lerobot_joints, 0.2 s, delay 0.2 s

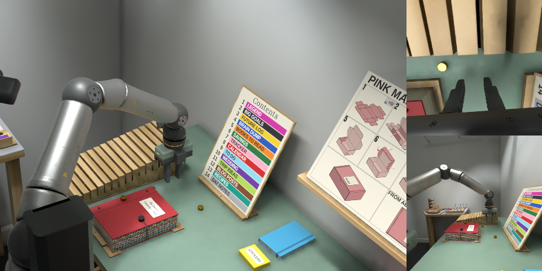R joints 42 53 -35 81 34 57 94, 317 -546 50, 0 0 -100, 3 -100 0, 30. Torso joints 493. Camera -1069 356 1282, 68 -49 -54, -56 -83 6
{"j1.pos": 41.9, "j2.pos": 53.4, "j3.pos": -35.1, "j4.pos": 80.6, "j5.pos": 33.7, "j6.pos": 56.7, "j7.pos": 93.6, "grip.pos": 27, "t1.pos": 492.9}

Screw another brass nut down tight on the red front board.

{"j1.pos": 41.8, "j2.pos": 52.9, "j3.pos": -35.2, "j4.pos": 81.5, "j5.pos": 33.6, "j6.pos": 56.4, "j7.pos": 93.2, "grip.pos": 27, "t1.pos": 492.9}
